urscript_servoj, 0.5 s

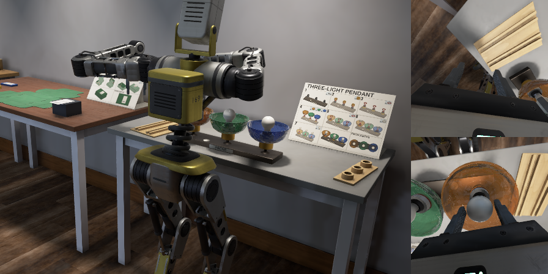R joints 101 -20 -98 72 -76 82 84, 332 187 162, 0 0 -100, -12 99 0, 64. L joints 100 109 -87 121 94 -103 -131, 250 469 197, 0 0 -100, 60 -80 0, 66. Torso joints 402. Base. Camera -1179 -831 599, 81 51 -30, 54 -84 5
servoj([1.7671, -0.3568, -1.7103, 1.2583, -1.3276, 1.4307, 1.4634]) # right
rq_move(105) # right
servoj([1.7491, 1.9061, -1.5204, 2.1148, 1.6374, -1.7913, -2.2860]) # left
rq_move(102) # left
set_torso([0.402])
set_base([0.000, 0.000, 0.0000])

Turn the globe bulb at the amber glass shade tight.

servoj([1.7141, -0.3549, -1.6594, 1.2525, -1.3958, 1.4849, 0.2885]) # right
